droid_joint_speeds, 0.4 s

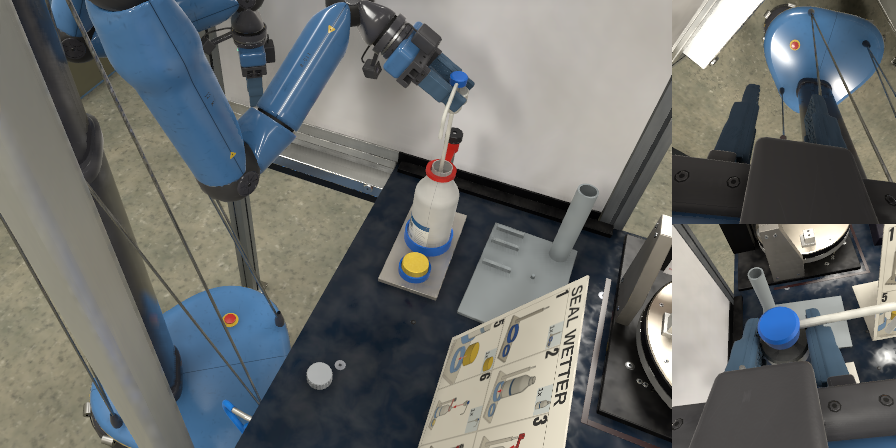R joints -37 8 119 -56 -96 49, 528 -112 363, 70 -51 -49, -59 -81 0, 38. L joints 0 -34 141 0 -107 0, 225 215 173, 0 0 -100, 0 -100 0, 42. Torso joints 818. Base. Camera 168 -838 915, 15 65 -74, 98 -20 2

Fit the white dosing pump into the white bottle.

[0.00, -0.23, -0.42, 0.01, 0.36, 0.53, 0.70, 0.00, 0.00, 0.00, 0.00, 0.00, 0.00, 0.55, 0.000, 0.000, 0.000, 0.000]
